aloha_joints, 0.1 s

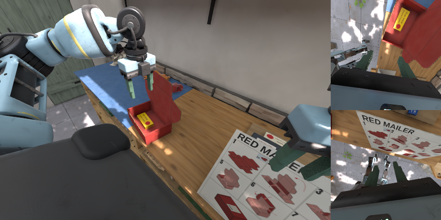R joints 117 18 -65 108 -77 113 -112, 390 -44 347, 0 1 -100, 42 -91 -1, 40. L joints 153 75 -110 116 -73 103 -53, 389 394 322, -1 0 -100, 100 -7 -1, 70. Torso joints 437. Base. Head 43 41. Camera 159 58 576, 55 51 -66, 68 -73 0
[2.674, 1.312, -1.921, 2.028, -1.268, 1.797, -0.925, 0.63, 2.048, 0.311, -1.140, 1.881, -1.349, 1.964, -1.948, 0.37, 0.437, 0.000, 0.000, 0.000, 0.750, 0.722]

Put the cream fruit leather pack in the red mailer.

[2.674, 1.312, -1.922, 2.028, -1.268, 1.797, -0.926, 0.63, 2.048, 0.311, -1.141, 1.880, -1.349, 1.964, -1.948, 0.37, 0.437, 0.005, -0.005, -0.084, 0.749, 0.722]
